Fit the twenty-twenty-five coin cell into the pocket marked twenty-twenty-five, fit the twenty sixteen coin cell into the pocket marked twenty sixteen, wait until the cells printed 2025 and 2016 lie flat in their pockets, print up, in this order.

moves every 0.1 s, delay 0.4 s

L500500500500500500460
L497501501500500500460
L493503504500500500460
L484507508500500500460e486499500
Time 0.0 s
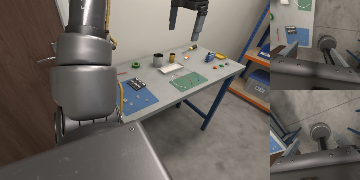C540 R588567280500600500541500409110e565479215 L539544373500600500541500409110e482480347

L475512513500500500460e478498498
L466519518500500500463e471503503
L461525521e466511510
L459531523e466512511
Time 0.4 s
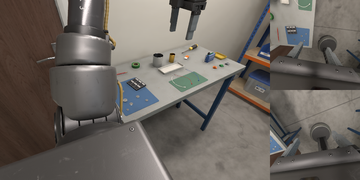C540 R588567280500600500541500409110e565480215 L537545375500600500541500409071e481481347

L460535523e467515512
L462537521e469520515
L464538520e470524517
L465540519
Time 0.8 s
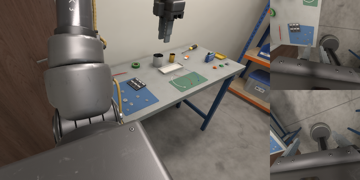C540 R588567280500600500541500409110e566480215 L524553382500600500541500409027e470482349

L467542518e476521512
L468545517e480519510
L470546516e481522511
L473547515e482527514
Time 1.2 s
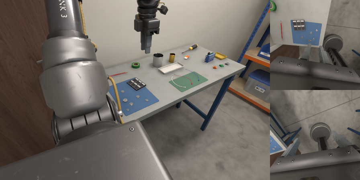C540 R588567280500600500541500409110e565480215 L508569391500600500541500409027e457490355

R500500499 L475548514e483530515
L477550513e485530514
L478552512e488531514
L481553510e491531514
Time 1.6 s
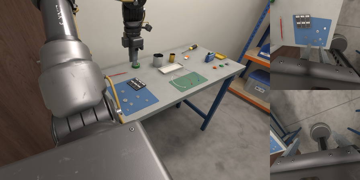C540 R588567280500600500541500409110e566480215 L495587398500600500541500409027e448499360

L484553509e493531513
L487550507e497530513
L490543505
L493534504
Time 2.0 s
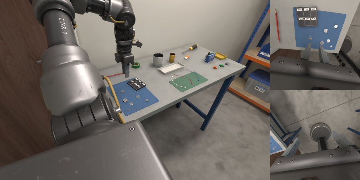C540 R588567280500600500541500409110e566479215 L486608403500600500541500409027e442512366

L496526502
L498517501
L499510500
L499505500
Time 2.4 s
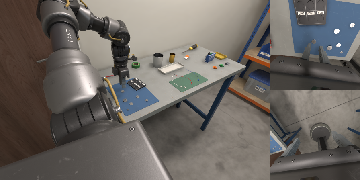C540 R588567280500600500541500409110e565479215 L481627405500600499541500409027e441524371

L500502500
hold
hold
hold
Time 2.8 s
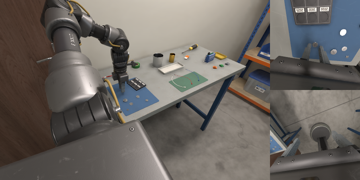C540 R588567280500600500541500409110e565479215 L480634406500600500541500409027e441529373

L500501500
L501503500
L501505500
L501505501
L501505501
L502505500
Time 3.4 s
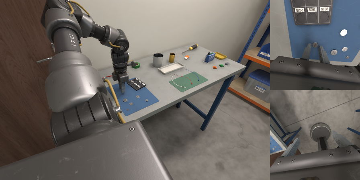C540 R588567280500600500541500409110e565479215 L480635406500600500541500409027e441530374

L501504500
L501503500
L500500500
hold
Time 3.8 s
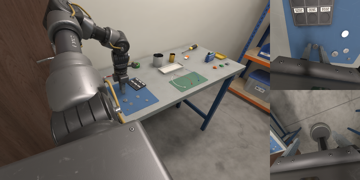C540 R588567280500600500541500409110e565479215 L480637407500600500541500409027e441532374

hold
hold
hold
hold
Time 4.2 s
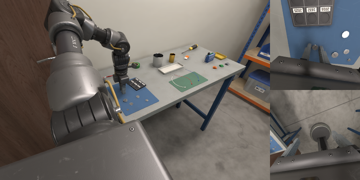C540 R588567280500600500541500409110e566480215 L481637407499600500541500409027e442533375

L500500500500500499493
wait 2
L501500500
L501500500500500500497
L500500500
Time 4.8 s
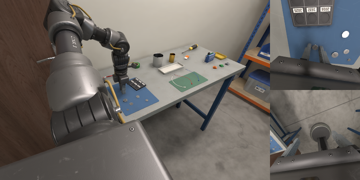C540 R588567280500600500541500409110e565480215 L480637407500600500541500409026e441532375

L500500500500500500496
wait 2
L500496500
L501491502
L504484508
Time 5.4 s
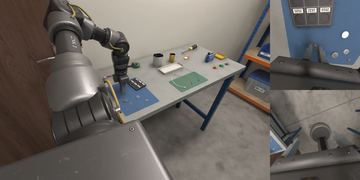C540 R588567280500600500541500409110e565479215 L481637407500600500541500409019e441532374

L508481515
L513484526
L517490533
L517499534
